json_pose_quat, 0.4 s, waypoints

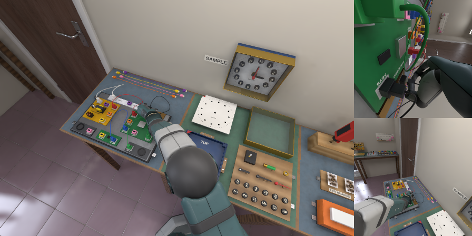R -65 758 33, 40 69 -60, -82 56 10, 3, tips 17 34 106, 19 59 108, 6 45 64. Base. Head 77 58. Camera -45 240 743, 11 51 -85, 98 -22 0
{"arm": {"position": [-0.065, 0.758, 0.033], "rotation": [0.371, -0.398, 0.803, 0.245], "gripper": 0.003, "thumb": [0.017, 0.034, 0.106], "index": [0.019, 0.059, 0.108], "middle": [0.006, 0.045, 0.064]}, "base": [0.000, 0.000, 0.000], "head": [1.350, 1.019]}

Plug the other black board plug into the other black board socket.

{"arm": {"position": [-0.065, 0.758, 0.028], "rotation": [0.382, -0.399, 0.794, 0.254], "gripper": 0.000, "thumb": [0.021, 0.059, 0.090], "index": [0.024, 0.035, 0.091], "middle": [0.006, 0.045, 0.063]}, "head": [1.348, 1.019]}
